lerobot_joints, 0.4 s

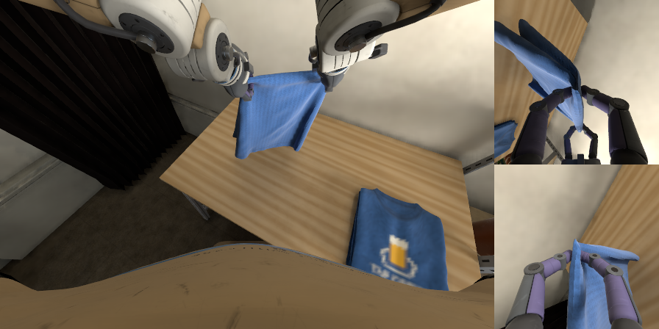R joints 133 2 -127 103 -76 -12 8, 538 -215 399, 72 -35 -60, -66 -10 -74, 2, tips 0 -11 144, 0 7 143. L joints 130 1 -113 106 -53 -20 15, 500 -4 400, 73 -29 -61, 66 11 74, 2, tips 0 11 144, 0 -8 143. Torso joints 590. Base. Head 0 57. Camera 91 5 645, 53 0 -85, 0 -100 0
{"right_j1.pos": 133.1, "right_j2.pos": 2.5, "right_j3.pos": -126.8, "right_j4.pos": 103.5, "right_j5.pos": -75.8, "right_j6.pos": -11.9, "right_j7.pos": 7.5, "right_grip.pos": 1, "right_thumb_x.pos": 0.0, "right_thumb_y.pos": -11.4, "right_thumb_z.pos": 143.9, "right_index_x.pos": 0.0, "right_index_y.pos": 7.0, "right_index_z.pos": 143.5, "left_j1.pos": 129.7, "left_j2.pos": 1.3, "left_j3.pos": -112.6, "left_j4.pos": 105.9, "left_j5.pos": -53.3, "left_j6.pos": -20.1, "left_j7.pos": 14.8, "left_grip.pos": 2, "left_thumb_x.pos": 0.0, "left_thumb_y.pos": 11.3, "left_thumb_z.pos": 144.0, "left_index_x.pos": 0.0, "left_index_y.pos": -7.6, "left_index_z.pos": 143.3, "t1.pos": 589.8, "forward.pos": 0.0, "left.pos": 0.0, "turn_left.pos": 0.0, "pan.pos": 0.0, "tilt.pos": 57.3}

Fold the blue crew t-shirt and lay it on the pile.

{"right_j1.pos": 133.2, "right_j2.pos": 2.5, "right_j3.pos": -126.7, "right_j4.pos": 103.6, "right_j5.pos": -75.9, "right_j6.pos": -11.9, "right_j7.pos": 7.7, "right_grip.pos": 0, "right_thumb_x.pos": 0.0, "right_thumb_y.pos": 8.6, "right_thumb_z.pos": 133.6, "right_index_x.pos": 0.0, "right_index_y.pos": -20.1, "right_index_z.pos": 127.2, "left_j1.pos": 129.8, "left_j2.pos": 1.3, "left_j3.pos": -112.6, "left_j4.pos": 106.1, "left_j5.pos": -53.3, "left_j6.pos": -20.2, "left_j7.pos": 14.8, "left_grip.pos": 0, "left_thumb_x.pos": 0.0, "left_thumb_y.pos": -9.5, "left_thumb_z.pos": 132.8, "left_index_x.pos": 0.0, "left_index_y.pos": 20.0, "left_index_z.pos": 126.5, "t1.pos": 589.8, "forward.pos": -42.3, "left.pos": -44.0, "turn_left.pos": -9.8, "pan.pos": 0.0, "tilt.pos": 57.3}
